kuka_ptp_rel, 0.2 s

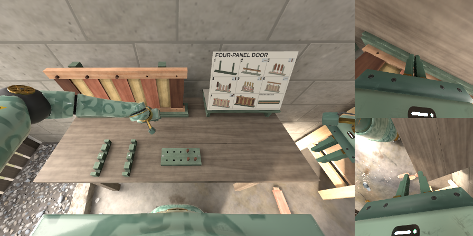R joints 114 104 -104 132 -130 116 -89, 285 -438 248, 0 0 -100, 98 -19 0, 24. L joints 88 28 -119 88 -144 45 -94, 571 124 56, 47 -18 -86, -9 96 -26, 4. Torso joints 336. Base. Head 0 51. Camera 142 0 606, 62 0 -78, 0 -100 0

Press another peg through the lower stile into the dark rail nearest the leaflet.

R: PTP_REL {A1 0.00, A2 0.14, A3 0.08, A4 0.14, A5 -0.04, A6 0.08, A7 -0.04}
L: PTP_REL {A1 0.73, A2 -0.86, A3 1.07, A4 0.32, A5 9.89, A6 1.34, A7 -2.59}
L: GRIP(15.0)
